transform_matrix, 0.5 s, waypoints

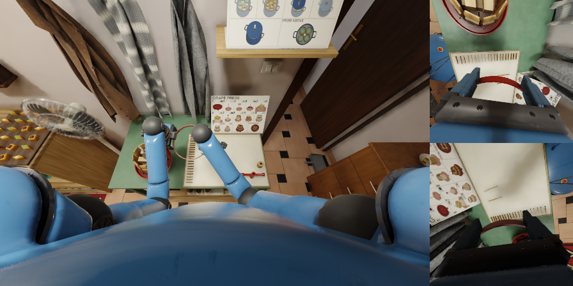R 456 35 330, 30 -7 -95, -94 16 -31, 89. L 488 225 333, 31 -3 -95, 94 -16 31, 89. Base. Head 0 61. Camera 96 -1 990, 49 0 -87, 0 -100 0
right matrix: -0.177 -0.937 0.302 0.456 -0.984 0.165 -0.065 0.035 0.011 -0.309 -0.951 0.330; gripper: 0.089
left matrix: 0.159 0.938 0.309 0.488 0.987 -0.156 -0.034 0.225 0.016 0.311 -0.950 0.333; gripper: 0.089
base: 0.000 0.000 0.000
head: 0.001 1.060

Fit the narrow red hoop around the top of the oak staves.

right matrix: -0.171 -0.936 0.309 0.457 -0.985 0.163 -0.051 0.041 -0.003 -0.313 -0.950 0.333; gripper: 0.088
left matrix: 0.169 0.937 0.305 0.486 0.986 -0.162 -0.051 0.221 0.002 0.309 -0.951 0.333; gripper: 0.088
base: -0.001 0.127 -0.002
